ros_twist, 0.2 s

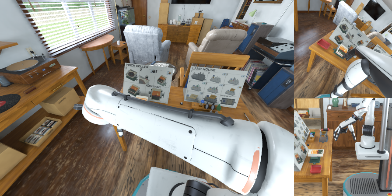R 311 343 207, 0 0 -100, 100 0 0, 136, tips 21 -16 175, 34 148 177, 9 149 178, -15 56 97, -31 54 92. Camera 21 175 658, 71 15 -68, 21 -98 0

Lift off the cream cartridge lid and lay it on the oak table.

twist: {linear: {x: 0.000, y: 0.000, z: -0.002}, angular: {x: 0.00, y: 0.00, z: 0.00}}
gripper: {position: 0.136}
thumb: {thumb_x: 0.000, thumb_y: 0.000, thumb_z: 0.000}
index: {index_x: -0.001, index_y: -0.010, index_z: 0.001}
middle: {middle_x: 0.000, middle_y: 0.000, middle_z: 0.000}
ring: {ring_x: 0.003, ring_y: 0.004, ring_z: -0.008}
little: {little_x: 0.002, little_y: 0.003, little_z: -0.025}
